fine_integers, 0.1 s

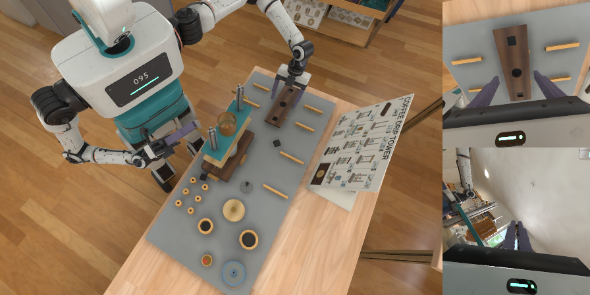R 315 42 336, 36 74 57, 24 -67 70, 7. L 341 504 73, 6 -16 -99, 94 35 0, 98. Base. Camera 668 -91 970, -34 22 -91, 64 77 -5
31468,4177,33580,-6711,-12480,-27197,659,34130,50441,7304,17106,24620,-1479,9816,0,0,0

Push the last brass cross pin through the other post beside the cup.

31594,4219,33566,-6767,-12517,-27157,0,34127,50455,7283,17117,24601,-1452,9817,-1,2,2
